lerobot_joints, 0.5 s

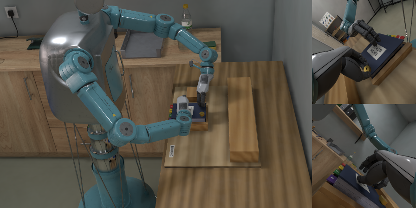R joints 41 30 -62 75 140 -51 -103, 421 -5 941, 0 71 -70, 0 70 71, 20, tips 15 30 124, 24 64 126, 6 65 125. L joints 76 16 -93 56 117 -58 -73, 510 40 933, 0 0 -100, 16 99 0, 16, tips 14 -30 124, 24 -61 125, 7 -60 125. Torso joints 402. Base. Camera 599 -1634 2138, -15 80 -58, 99 11 -10
{"right_j1.pos": 40.8, "right_j2.pos": 29.7, "right_j3.pos": -62.4, "right_j4.pos": 74.5, "right_j5.pos": 140.2, "right_j6.pos": -50.7, "right_j7.pos": -102.7, "right_grip.pos": 20, "right_thumb_x.pos": 15.3, "right_thumb_y.pos": 30.1, "right_thumb_z.pos": 123.9, "right_index_x.pos": 24.2, "right_index_y.pos": 64.4, "right_index_z.pos": 125.7, "right_middle_x.pos": 6.2, "right_middle_y.pos": 65.1, "right_middle_z.pos": 125.3, "left_j1.pos": 75.9, "left_j2.pos": 16.4, "left_j3.pos": -93.4, "left_j4.pos": 56.5, "left_j5.pos": 116.9, "left_j6.pos": -57.5, "left_j7.pos": -72.7, "left_grip.pos": 17, "left_thumb_x.pos": 14.4, "left_thumb_y.pos": -29.5, "left_thumb_z.pos": 124.2, "left_index_x.pos": 23.8, "left_index_y.pos": -61.4, "left_index_z.pos": 124.7, "left_middle_x.pos": 6.6, "left_middle_y.pos": -59.6, "left_middle_z.pos": 124.9, "t1.pos": 402.0, "forward.pos": 0.0, "left.pos": 0.0, "turn_left.pos": 0.0}

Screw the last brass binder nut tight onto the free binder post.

{"right_j1.pos": 40.5, "right_j2.pos": 29.3, "right_j3.pos": -62.5, "right_j4.pos": 73.3, "right_j5.pos": 140.0, "right_j6.pos": -51.0, "right_j7.pos": -103.4, "right_grip.pos": 42, "right_thumb_x.pos": 13.3, "right_thumb_y.pos": 8.7, "right_thumb_z.pos": 126.3, "right_index_x.pos": 24.2, "right_index_y.pos": 64.3, "right_index_z.pos": 125.7, "right_middle_x.pos": 6.2, "right_middle_y.pos": 65.1, "right_middle_z.pos": 125.3, "left_j1.pos": 89.0, "left_j2.pos": 22.6, "left_j3.pos": -117.6, "left_j4.pos": 80.6, "left_j5.pos": 96.9, "left_j6.pos": -23.7, "left_j7.pos": -9.7, "left_grip.pos": 32, "left_thumb_x.pos": 15.0, "left_thumb_y.pos": -23.3, "left_thumb_z.pos": 124.4, "left_index_x.pos": 23.8, "left_index_y.pos": -68.7, "left_index_z.pos": 125.0, "left_middle_x.pos": 6.7, "left_middle_y.pos": -68.3, "left_middle_z.pos": 125.1, "t1.pos": 401.8, "forward.pos": 0.0, "left.pos": 0.1, "turn_left.pos": 0.0}
